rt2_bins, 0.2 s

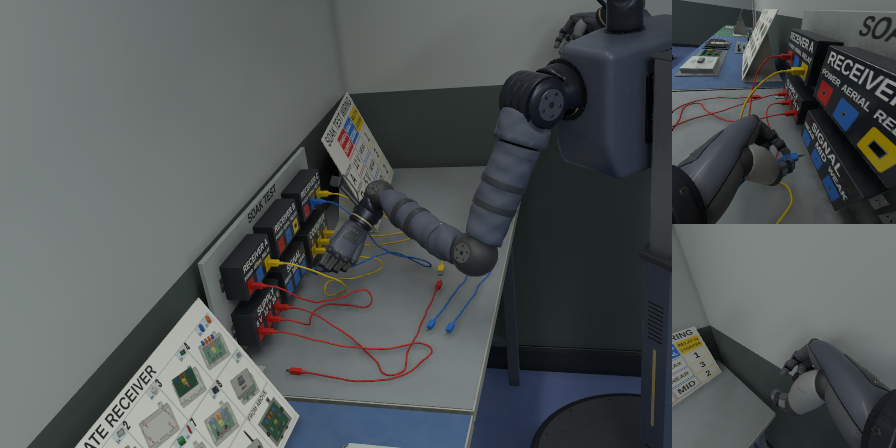R 535 -276 383, 41 52 -75, 89 -40 21, 13, tips 15 27 124, 15 66 126, 6 44 74, -10 40 66, -22 39 59. L 410 595 83, 46 49 -74, 73 -68 1, 0, tips 16 -37 124, 16 -58 125, 6 -45 63, -11 -43 56, -22 -42 51. Base. Camera -1081 1211 953, 82 -37 -43, -47 -87 -15

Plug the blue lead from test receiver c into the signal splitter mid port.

0 128 128 128 128 128 128 221 128 128 128 128 128 128 128 128 128 128 128 128 128 128 128 132 132 116 128 128 128 255 128 128 128 128 128 128 128 128 128 128 128 128 128 128 128 128 128 128
